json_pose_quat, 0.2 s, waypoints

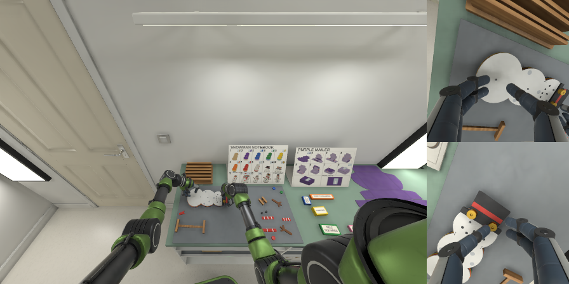R 533 -196 929, 0 0 -100, -91 -41 0, 25, tips 0 -21 145, 12 20 147, -12 21 147. L 626 14 938, 1 -21 -98, 2 -98 21, 28, tips 0 23 145, 12 -22 147, -12 -23 147. Base. Camera 116 -18 1849, 72 -16 -68, -21 -98 0
{"right": {"position": [0.533, -0.196, 0.929], "rotation": [0.001, -0.840, 0.542, 0.000], "gripper": 0.025, "thumb": [0.000, -0.021, 0.145], "index": [0.012, 0.020, 0.147], "middle": [-0.012, 0.021, 0.147]}, "left": {"position": [0.626, 0.014, 0.938], "rotation": [0.106, 0.994, 0.011, 0.002], "gripper": 0.028, "thumb": [0.000, 0.023, 0.145], "index": [0.012, -0.022, 0.147], "middle": [-0.012, -0.023, 0.147]}, "base": [0.000, 0.000, 0.000]}

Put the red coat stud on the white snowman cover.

{"right": {"position": [0.477, -0.243, 0.937], "rotation": [0.001, -0.873, 0.487, 0.001], "gripper": 0.028, "thumb": [0.000, -0.023, 0.145], "index": [0.012, 0.022, 0.147], "middle": [-0.012, 0.022, 0.147]}, "left": {"position": [0.626, 0.014, 0.942], "index": [0.012, -0.021, 0.147], "middle": [-0.012, -0.022, 0.147]}}
